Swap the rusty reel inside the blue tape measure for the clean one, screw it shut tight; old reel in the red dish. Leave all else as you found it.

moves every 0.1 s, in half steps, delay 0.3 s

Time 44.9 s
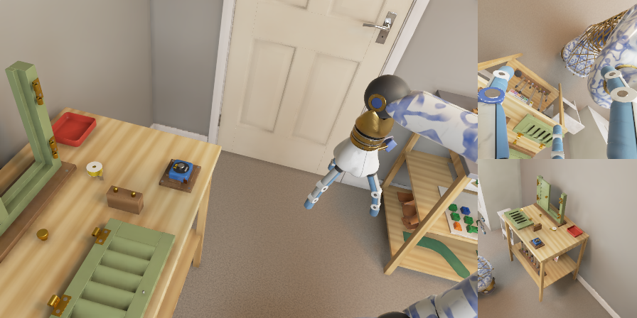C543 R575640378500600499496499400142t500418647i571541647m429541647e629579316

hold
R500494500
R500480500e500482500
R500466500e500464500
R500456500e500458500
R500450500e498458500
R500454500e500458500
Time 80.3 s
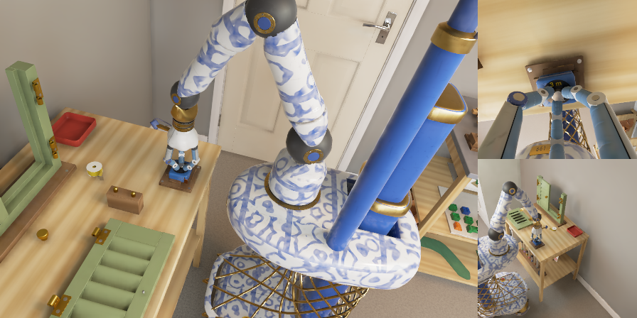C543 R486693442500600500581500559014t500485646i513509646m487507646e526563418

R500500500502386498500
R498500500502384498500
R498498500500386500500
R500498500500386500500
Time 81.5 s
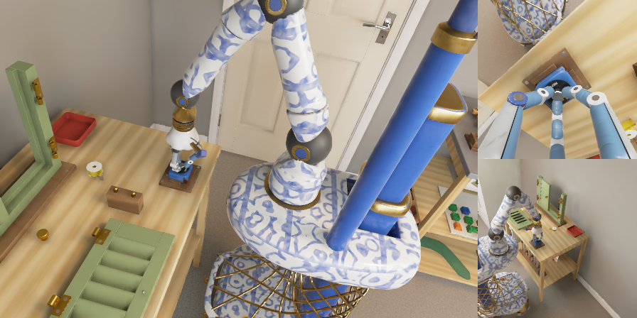C543 R486693441500600500404500473014t500485646i513509646m487507646e531562434

R500500500502384498500
R500500500500386498500t500513494i487489491m516495492
R500500500500386498500
R500498500502386498500
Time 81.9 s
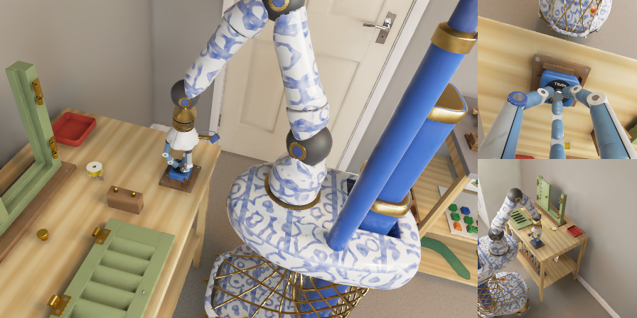C543 R486693441500600500461500408014t500485646i513509646m487507646e533563440

R502498498502384498500
R500500498502386498500e510514542
R500500500502388498500i484491491m514492492
R500500500500396498500
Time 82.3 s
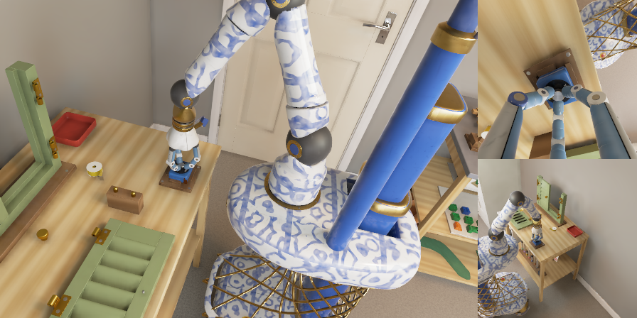C543 R486693441500600500547500412015t500486646i514508646m488509646e534564446

R502500500500434498500i483492491m512491493
hold
R500500500i482492491
hold
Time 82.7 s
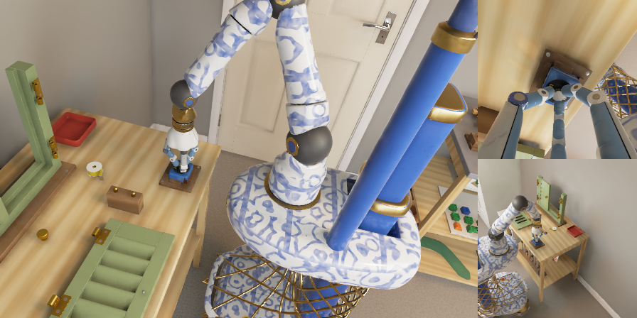C543 R486693440500600500597500478015t500486646i515507646m489510646e537568455

Rt500509495i486494493m510493494
R500500500500498500500t500503499i495498498m504498498
Rt500499500i501500500m500501500
R500498500500498500500t500499500i502500500m499501500
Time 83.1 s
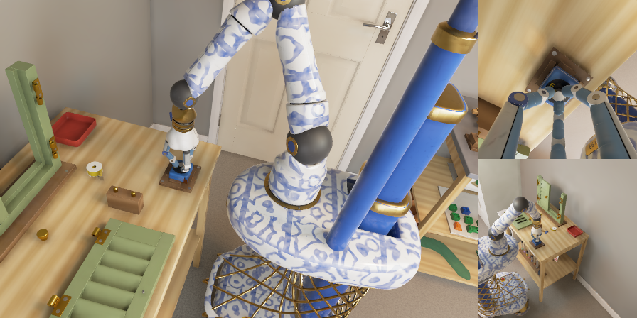C543 R486693440500600500599500487015t500486646i515508646m489509646e537568456

R500498500500506500500t500498500i502500500m499501500
R500500502500546502500t500498500i502501500m498501500
R502500502498588502500t500494500i504503500m495502500
R502498502498606502500t500488500i509506500m490504500
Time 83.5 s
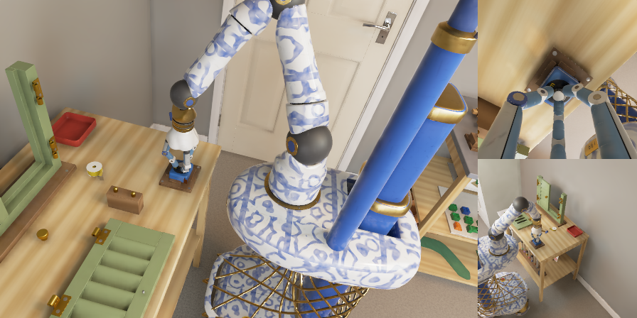C543 R486693440500600500599500489018t500484647i517509647m487510646e537568456

R500498502500610502500t500484500i513508500m486506500
R500498502500612502500t500483500i516509500m483508500
R502498502498608502500t500483500i516510500m483509500
R502500504498610502500t500484500i515509500m484509500
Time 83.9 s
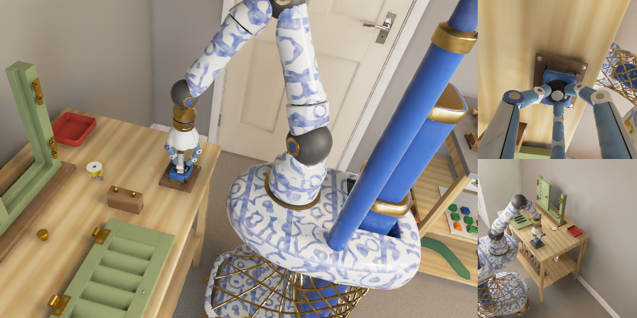C543 R486693441500600500578500438030t500477647i521512647m482512646e536566451

R500502504498602500500i509505500m489506500
R500510502500562500500i504502500
R500520500500520500500
R500520500500502500500
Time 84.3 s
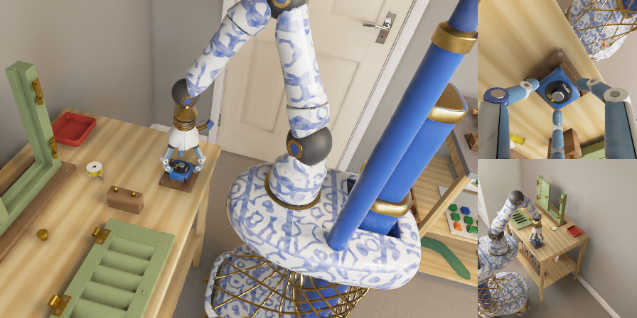C543 R487693442500600500504500400073t500456647i539523647m463522646e534563444

R500516500
R500508500
R500502500
hold
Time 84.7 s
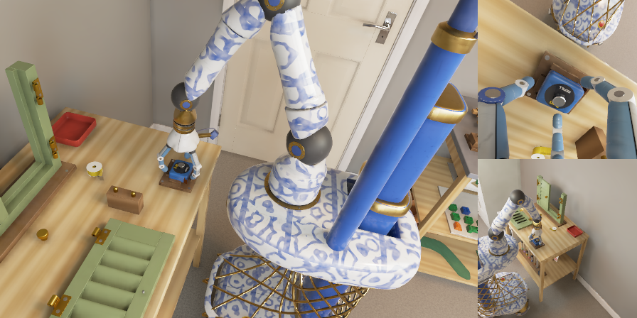C543 R487696442500600500476500403084t500450647i543525647m457525646e531565443

hold
R502500498t500505500i496498500m504497500
hold
Rt500505500i496498500m504497500
Rt500505500i496497500m504498500
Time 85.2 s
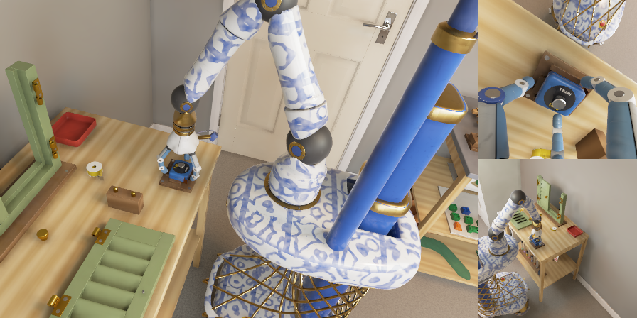C543 R487698442500600500476500403084t500450647i543525647m457525646e530565443

Rt500505500i496497500m504498500
Rt500505500i496497500m504498500
Rt500505500i495498500m504498500
R500500500t500506500i495498500m504498500
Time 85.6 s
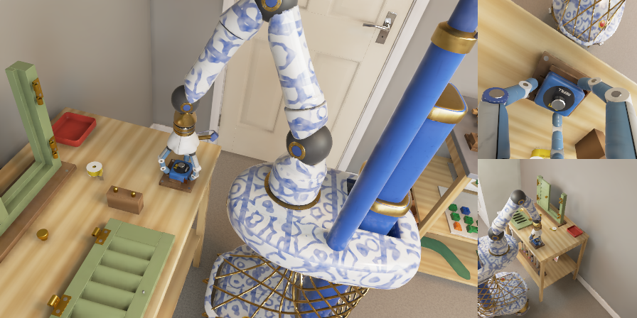C543 R487698442500600500476500403071t500457647i538522647m462522646e530565443

Rt500506500i499500500m500501500
Rt500502499i497499499m502499499
Rt500504498i493496498m507496498
Rt500507498i488493497m512493497
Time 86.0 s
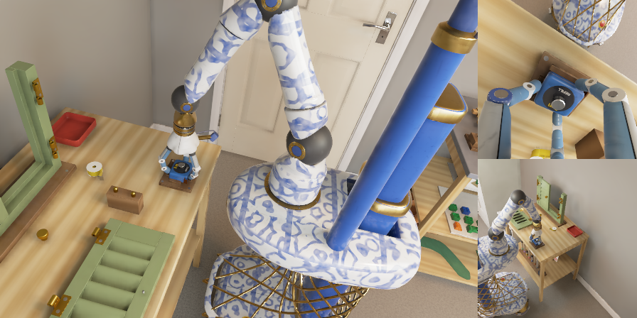C543 R487698442500600500476500403063t500463647i535520647m464521647e530565443

Rt500508498i487493497m513493497
R500498500
R500492500
R500482500i488495497
R500474500
R500470500
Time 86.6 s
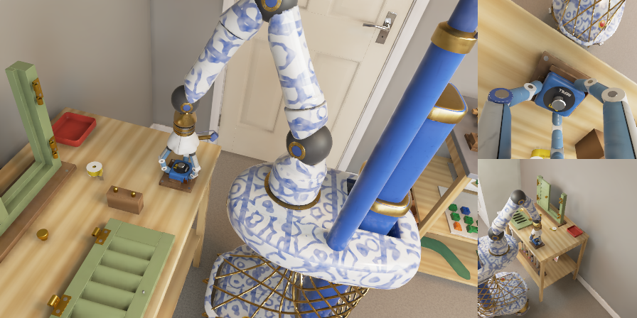C543 R487698442500600500476500403060t500465646i534519646m465520646e530565443

R502480500
hold
hold
R474496507i487495497m513495498
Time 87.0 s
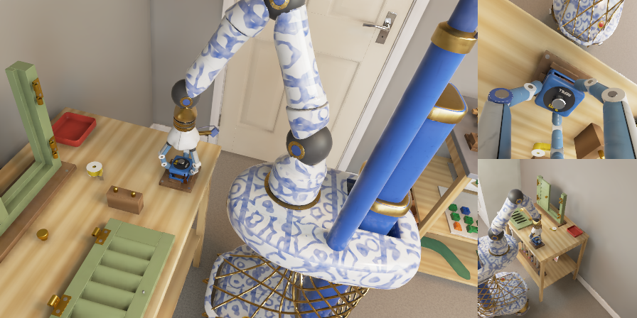C543 R487692441500600500476500403060t500465646i534519646m465520646e534563441

R447492515500498500500
R423498520
R405506523
R397518525
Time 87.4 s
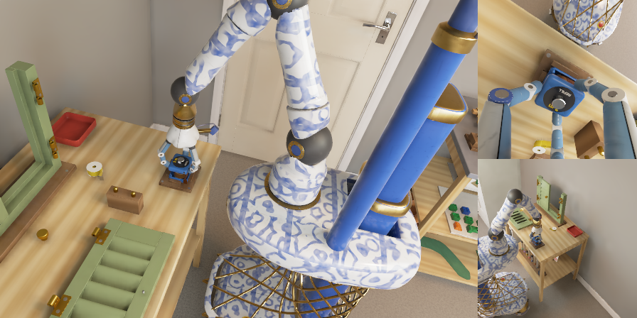C543 R485691442500600500476500403060t500465646i534519646m465520646e534563442

R399528525
R419538520
R443544515502498502500
R470538509
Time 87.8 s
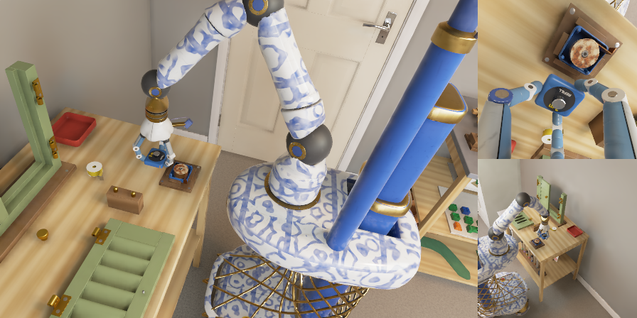C543 R465693447501600499477500403060t500465646i534519646m465520647e522572448

R490528502
R500514500
R502504498500500502500i487495497m514495497
hold
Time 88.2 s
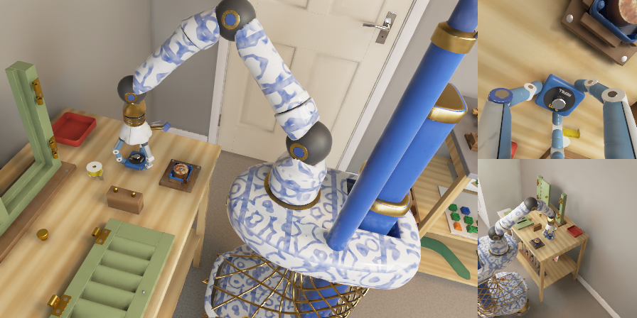C543 R452701450502600500478500402060t500465646i534519646m465520647e510583451

R500498500
hold
hold
Rt500505499i490497498m511496498
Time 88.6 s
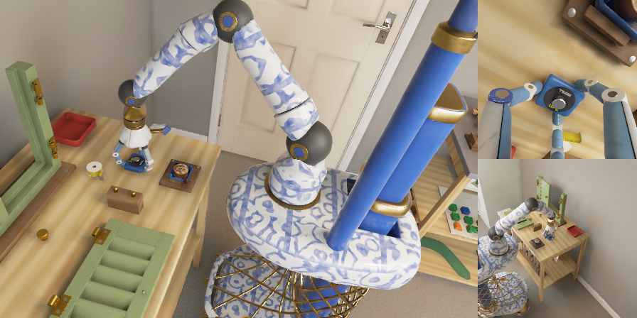C543 R452704450500600500478500402060t500465646i534519646m465520647e510583451

R500498500t500502500i497499500m504499500
Rt500499500i501500500m499500500
R500496500t500499500i501500500m499501500
Rt500498500i501501500m499501500
R500494500t500497500i501501500m498501500
R506470500500494500500t500493500i505503500m495503500
R520448495500484500500t500489500i507504500m493504500
R557446483500454500500i505503500m496503500
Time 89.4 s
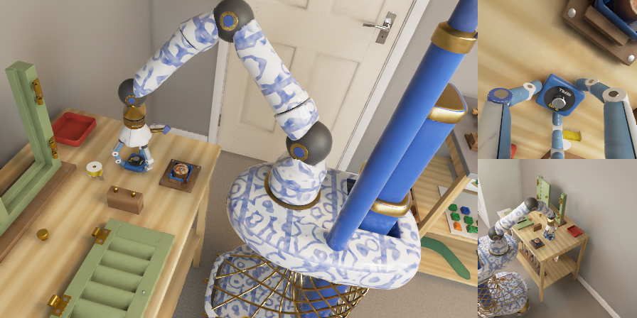C543 R452703450500600500478500402064t500464646i536520647m463521647e510583451

R593456473500422498500m499501500
R613470468502404496500t500498500
R615484468502402496500
R597494471500416496500
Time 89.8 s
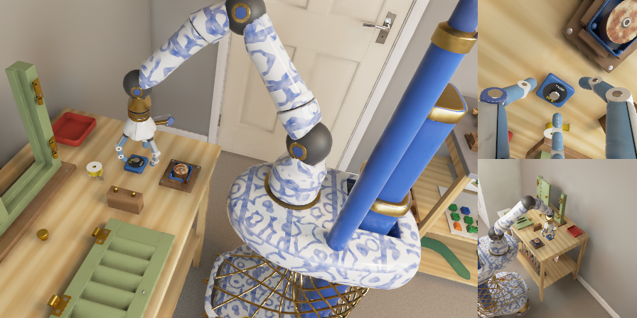C543 R457694448499600500495500400080t500453646i541524647m457525647e518576450

R575500478500436496500
R539502488500466496500
R512502497498488498500e508502510
R502500500498498498500e503506512
